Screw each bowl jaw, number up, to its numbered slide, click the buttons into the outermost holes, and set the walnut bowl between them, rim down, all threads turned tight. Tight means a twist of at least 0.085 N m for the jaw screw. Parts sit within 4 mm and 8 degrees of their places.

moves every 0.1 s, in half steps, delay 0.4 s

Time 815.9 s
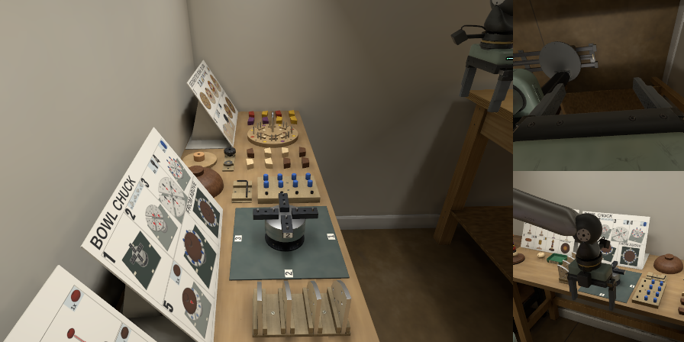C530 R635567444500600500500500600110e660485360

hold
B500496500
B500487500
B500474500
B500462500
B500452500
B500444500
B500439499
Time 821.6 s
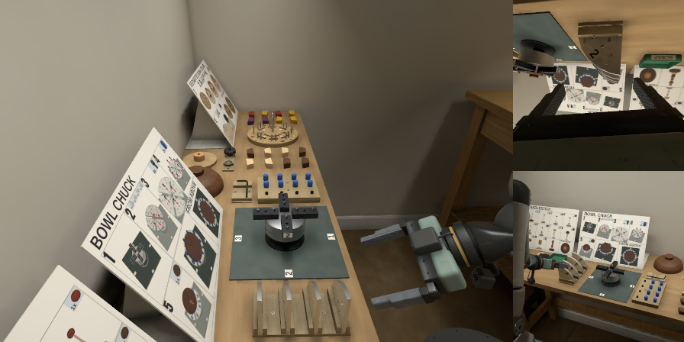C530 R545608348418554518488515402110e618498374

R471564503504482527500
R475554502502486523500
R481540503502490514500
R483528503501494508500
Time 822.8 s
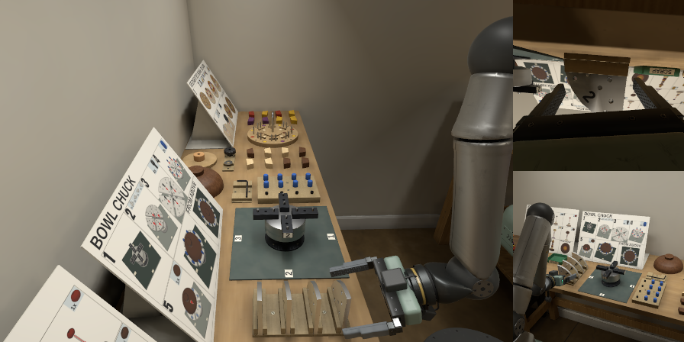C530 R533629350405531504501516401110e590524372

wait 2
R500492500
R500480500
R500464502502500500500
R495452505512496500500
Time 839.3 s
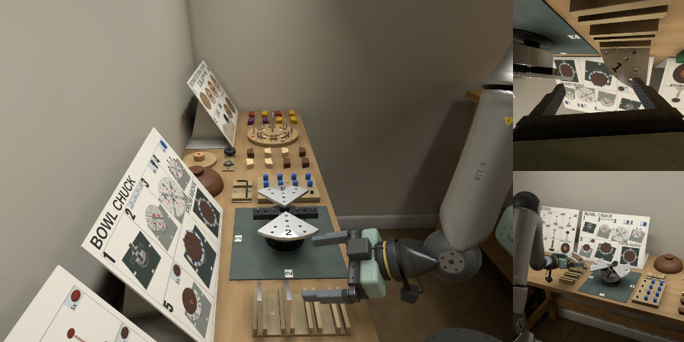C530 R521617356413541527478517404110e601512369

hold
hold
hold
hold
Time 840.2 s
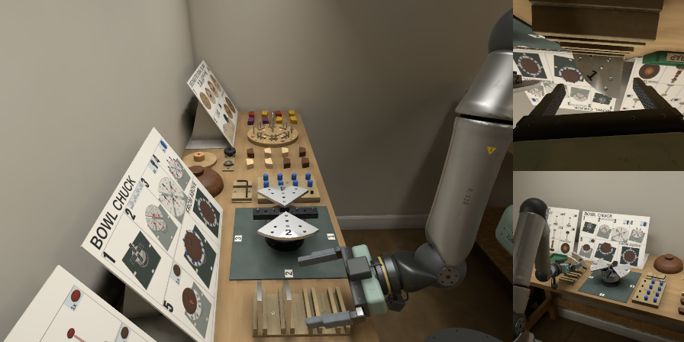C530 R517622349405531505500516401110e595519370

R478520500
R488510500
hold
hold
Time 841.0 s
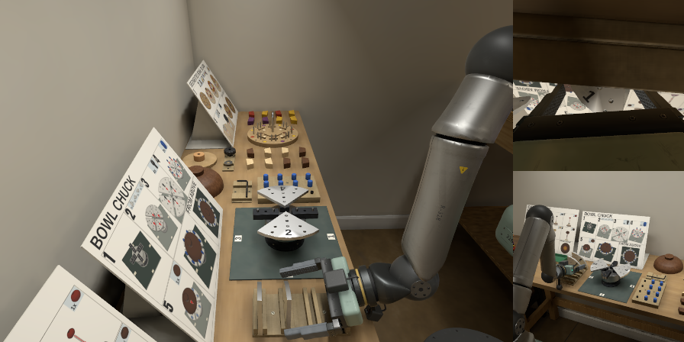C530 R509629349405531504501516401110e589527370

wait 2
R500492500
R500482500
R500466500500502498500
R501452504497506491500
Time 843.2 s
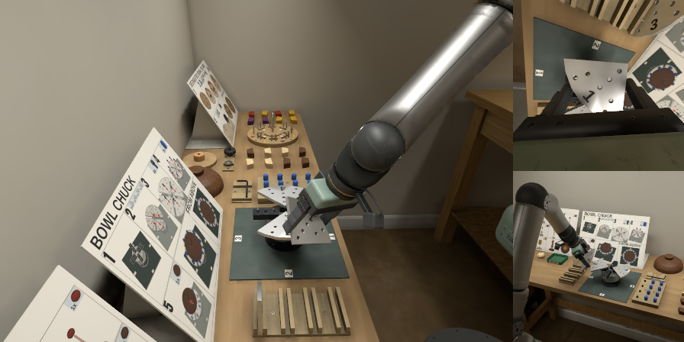C530 R522607380463590524413475458086e613501387

R518522560444562484500
R514528549460550485500
R509528528479530490500
R506522513492510497500
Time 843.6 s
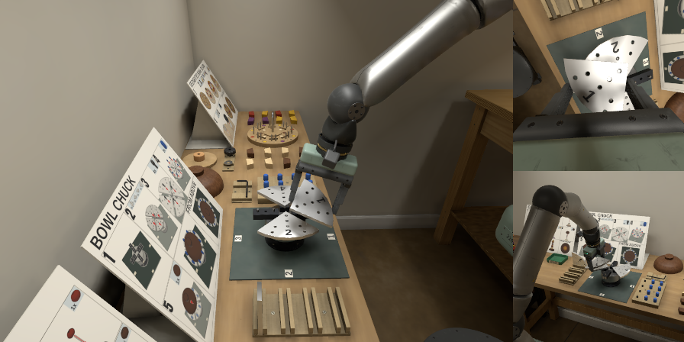C530 R528608396478597494406481528086e616501405

R503512505
hold
hold
hold
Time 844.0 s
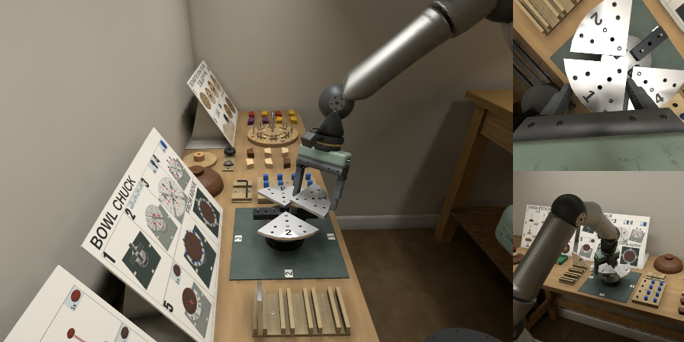C530 R531613405482595475419500558086e616506420

hold
R500506500500500502500
R500512500497500504500
R500514500
R500512500
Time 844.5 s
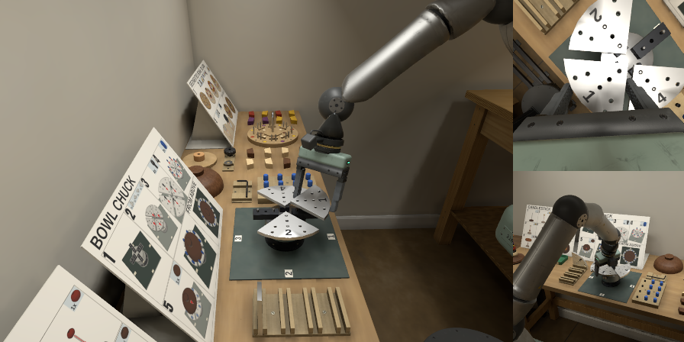C530 R531614405482595475419500558086e616507421

R500510498
R500508500
R500508500
R500508500
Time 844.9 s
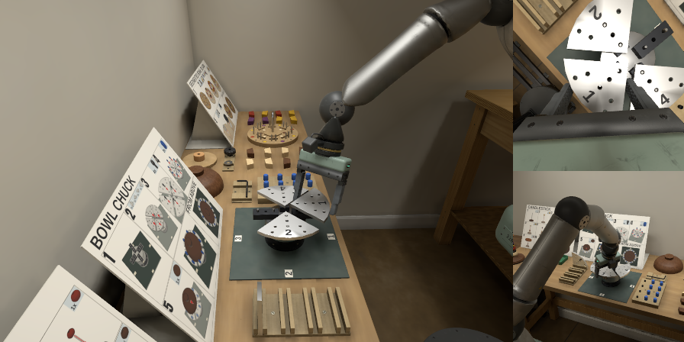C530 R531617405480594473419500558086e616508422

R500508500
R500506500
R500504500
hold
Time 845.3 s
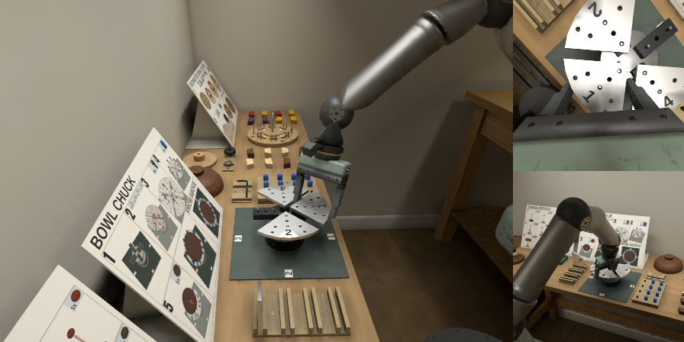C530 R531619405480594474419500558086e615509423

hold
R500502500500500500510
R502500498500500500504
hold
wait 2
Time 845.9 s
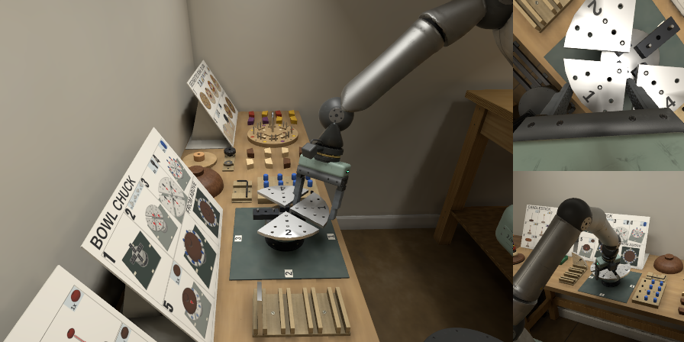C530 R531620405480594473419500558086e614510423

hold
R500492500
R498482500500502500500
R491464494497514495500
R480450484493532491500
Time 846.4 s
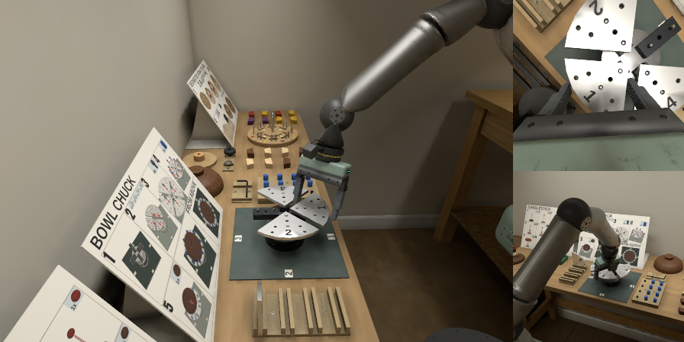C530 R531620405480594473419500558090e614509423

R463448467487562482500
R448456451482588475520
R443470440480596472500e465504443
R446478436480598474500
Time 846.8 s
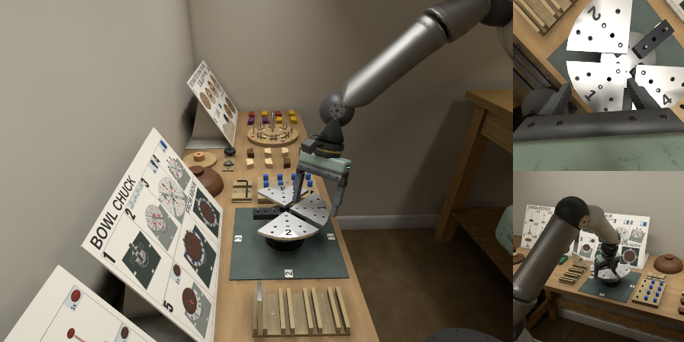C530 R530615405480594473422501562090e615508421

R452488437480600474500
R458494434478600476500
R464500437478602486500
R469506442478604496500
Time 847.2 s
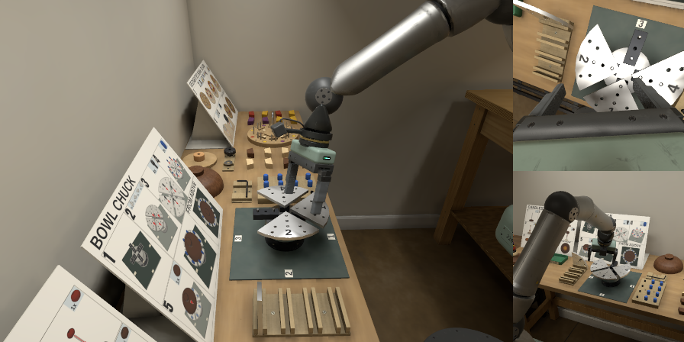C530 R520606394481595473471520594110e611507410

R475508443475604506500
R478512448472602511500
R484516449467600517500
R488518449464598522500
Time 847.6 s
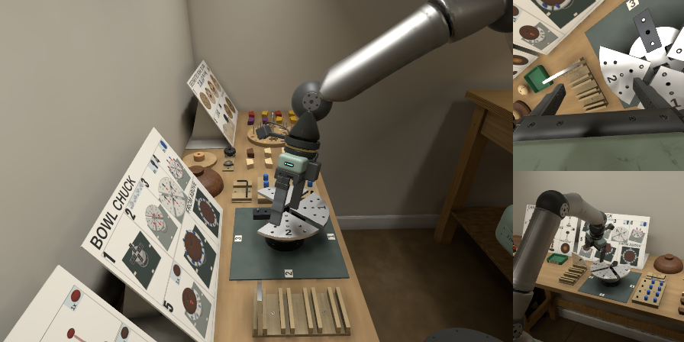C530 R511604380476594474548534581110e605508396

R494520454459592528500
R497524455454586533500
R502526462454576535500e481514519
R506526466454564535500e466526531
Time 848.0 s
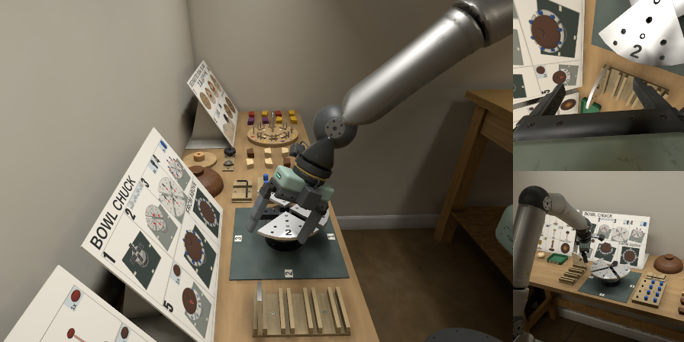C530 R506607368452586482585550515110e608505382

R506528466447556538500e452542534
R505528468442550541500
R501528472442542543500
R496528477445532539500
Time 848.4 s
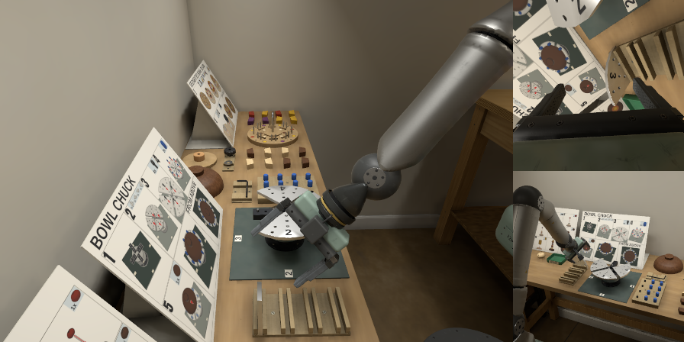C530 R505612358427568496558560445110e607506378

R492524486457520529500
R491514494473510518500
R492506497486504510500
hold
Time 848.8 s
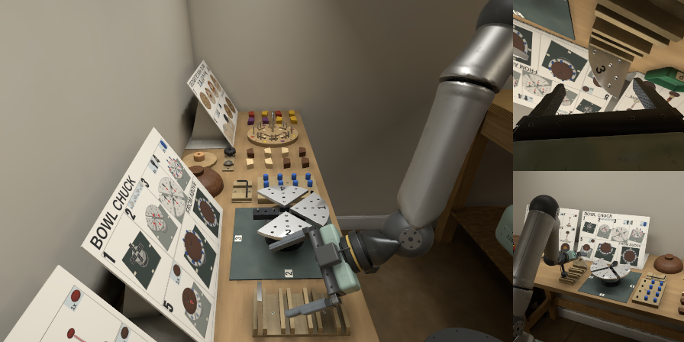C530 R506618351410544504514538408110e595517384

hold
hold
hold
R486514502
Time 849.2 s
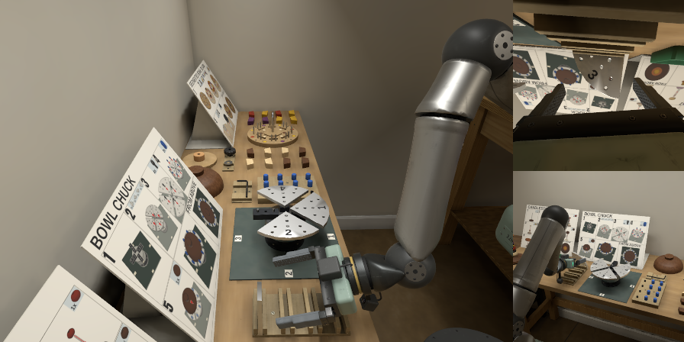C530 R505622349405531505500516401110e588527386

R471528501
R465534500
R468528499
R476520500
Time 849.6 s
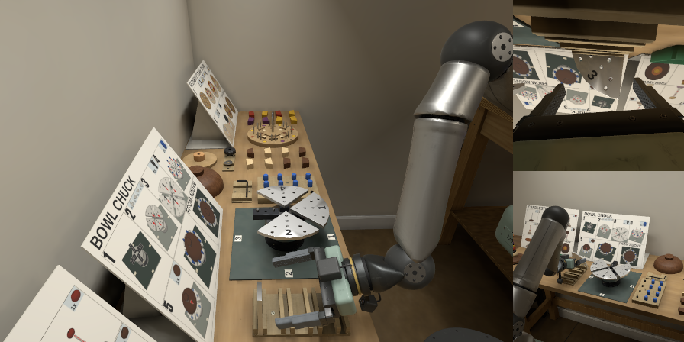C530 R504622349405530505500516401110e588527386

R488510500
R496502499
hold
hold
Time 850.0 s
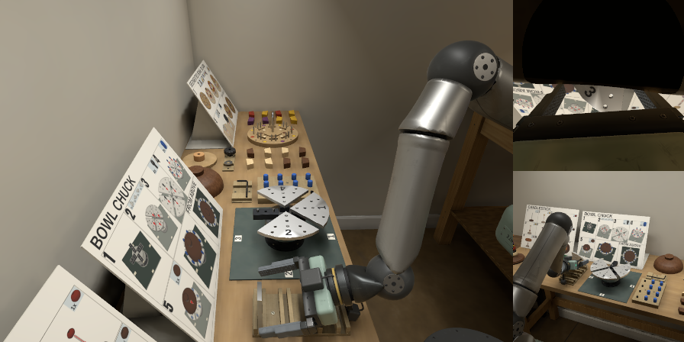C530 R497629349405531505500516401110e583534386

R500500500500498500462
hold
hold
hold
hold
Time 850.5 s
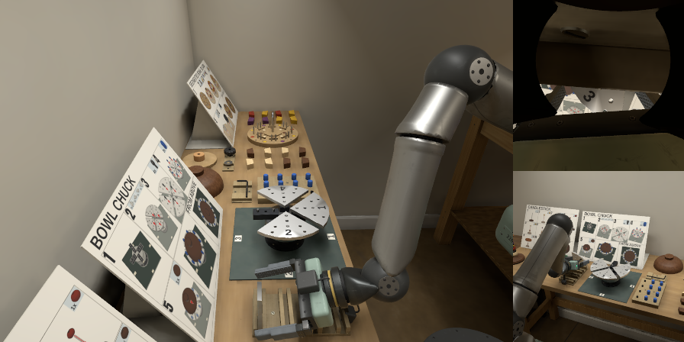C530 R496629349405531505500516401110e583536386

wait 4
R500500498
hold
hold
hold
R500492500
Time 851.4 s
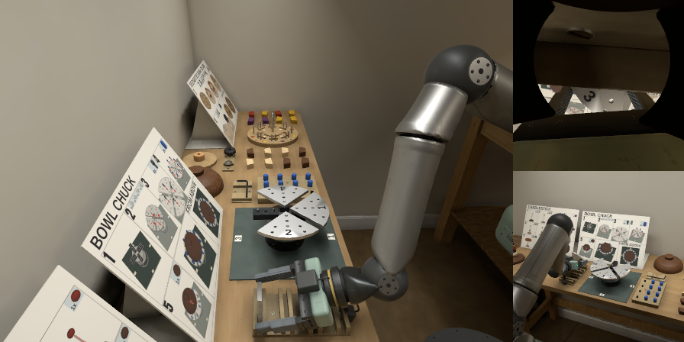C530 R496629349405531504501516401086e583536386

R500482500
R500466500500498498500
R500456500503492494500
R500458500509474483500
R501468504515458470500
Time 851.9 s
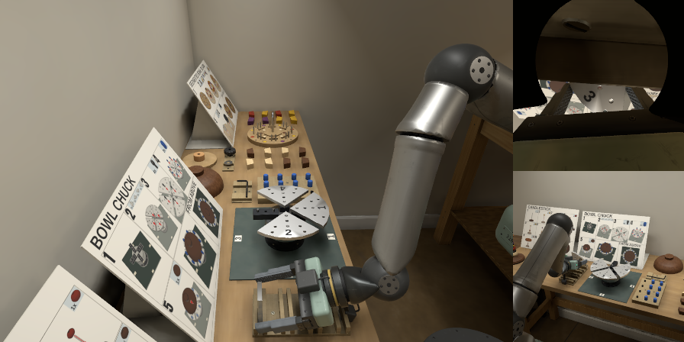C530 R496628349405531504501516401086e583535386

R502474512522452465500
R503478519528454464500
R506480527535460463500
R506480534539464462500
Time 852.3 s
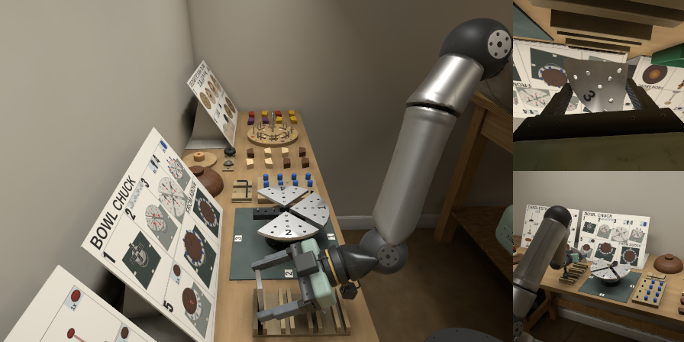C530 R496620349408540493516520403086e588526389

R503478541541472460500
R502478549543482461500e518486395
R503476553543496461500e506504402
R502480561541506460500e492522415
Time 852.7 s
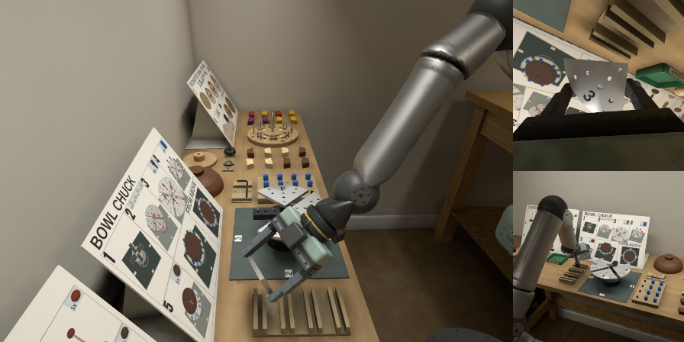C530 R497616354428566478553531421086e598514392

R502482561537516460500e476538435
R504484561531524459500
R504486561525530458500
R502490559520534457500
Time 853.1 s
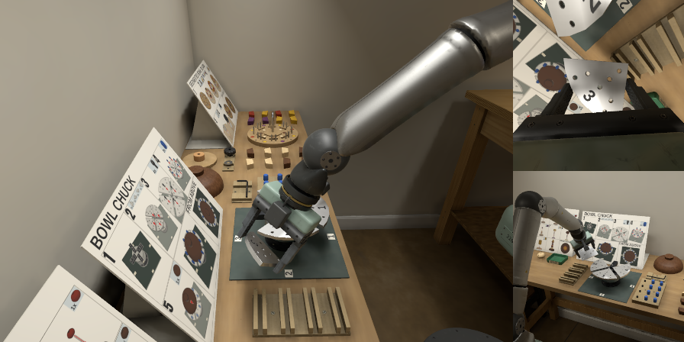C530 R498611365454589497571534438086e602511373

R502492557511536457500
R504496560505532460500
R499502577499508467500
R495512590494482475500
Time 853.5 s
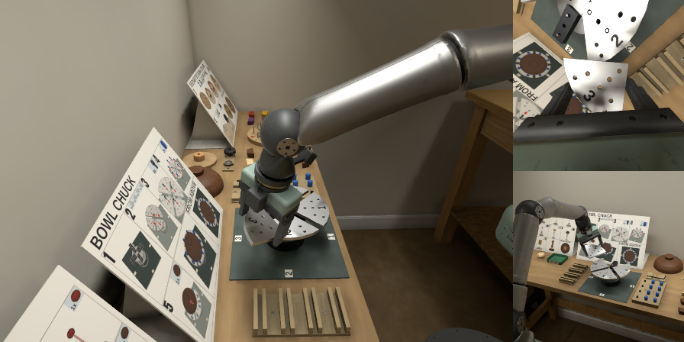C530 R498607378487597522569525432086e595521364

R494526586493468483500
R493538568494464489500
R493536539495472493500
R497526516496486497500
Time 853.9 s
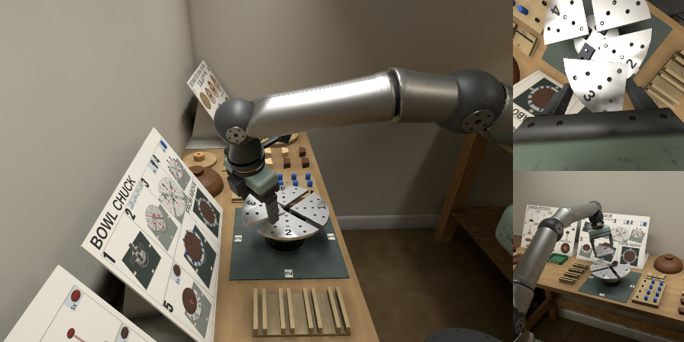C530 R498606393516595525565509424086e580542373

R500514502
R500502500500498500500
hold
hold
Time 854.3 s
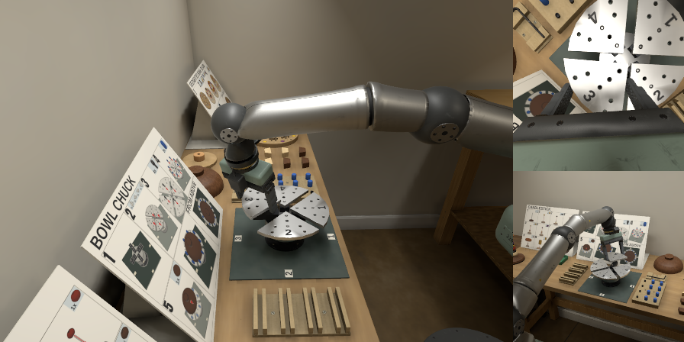C530 R497613406518595525580500441086e576552383

hold
R500506498502500498500
R500512498503498496500
R500514500
R500512502
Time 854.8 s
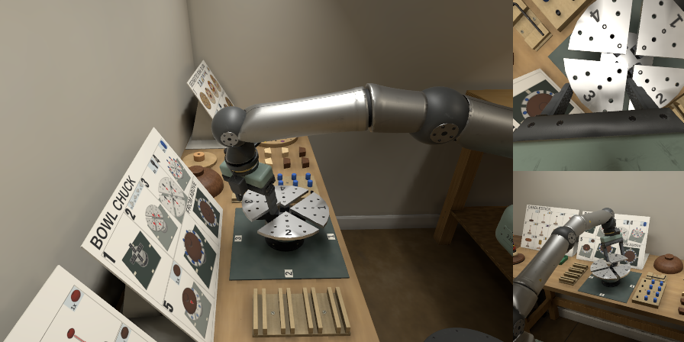C530 R497614406518595525581500442086e576552383

R500510500
R500508498
R500506498
R500506500
